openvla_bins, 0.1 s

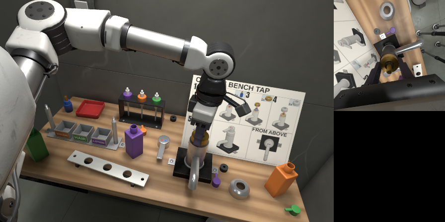R 93 66 598, -8 78 62, -39 55 -74, 46. Base. Camera 557, 8 -78 -62

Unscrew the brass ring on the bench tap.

128 128 128 128 128 128 135 128 128 128
